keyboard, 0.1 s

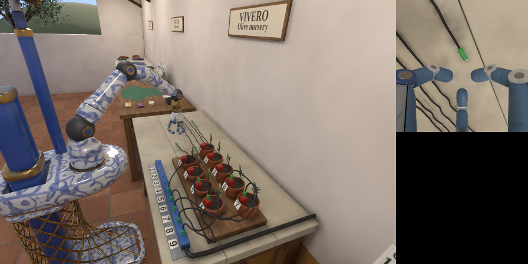R -118 604 1181, 0 100 -2, -82 1 57, 30, tips 0 -23 133, 20 12 133, -19 11 132. Base. Camera 680, 1 45 89, 100 -3 0

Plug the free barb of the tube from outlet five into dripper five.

> d1 f1 w1
